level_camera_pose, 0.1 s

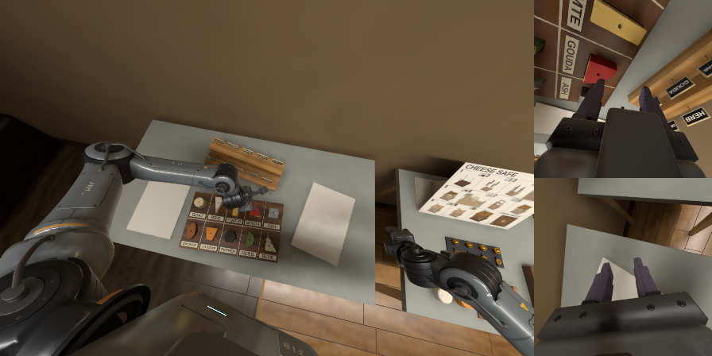R 439 651 37, 34 86 39, 21 34 -92, 36. L -69 768 194, 17 96 20, -15 -18 97, 60. Base. Head 22 69. Camera 866, 0 93 36, 100 0 0
R610663259534586539521534408036 L483692298517596520485482597060 B500500500 E500500

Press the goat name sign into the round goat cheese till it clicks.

L490692311508599510513489599060
